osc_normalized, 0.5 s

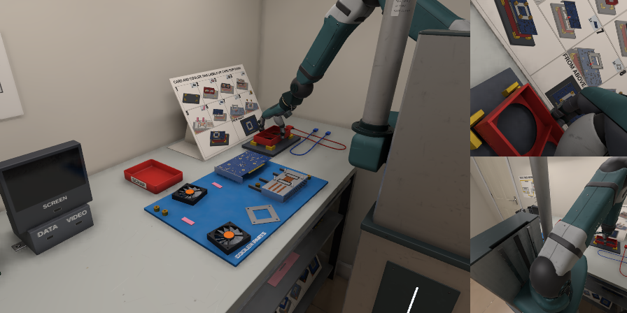R 222 588 45, 23 1 -97, -2 100 1, 74, tips 15 5 125, 20 95 127, 4 92 126. Base. Camera -760 23 478, 72 55 -43, 61 -79 2

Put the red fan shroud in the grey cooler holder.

[-0.002, 0.001, -0.045, 0.000, 0.006, 0.004, -0.58, -0.001, -0.122, 0.004, -0.002, 0.045, -0.007, -0.001, 0.078, 0.008, 0.000, 0.000, 0.000]
